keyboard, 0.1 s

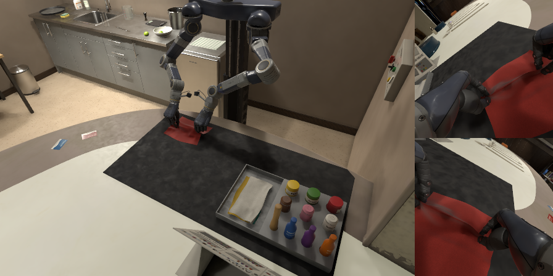R -224 972 1193, 17 98 -12, -56 -1 -83, 0, tips 15 38 125, 16 52 126, 7 44 64, -10 41 57, -22 41 52. L -83 945 1107, -10 99 6, 55 0 83, 0, tips 18 -40 123, 20 -53 125, 7 -45 63, -10 -43 56, -22 -42 51. Base. Camera 989, -3 67 74, 100 4 0

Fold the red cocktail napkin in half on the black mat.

R> r1 ring -1 1 -1 little 0 1 -1 L> r1
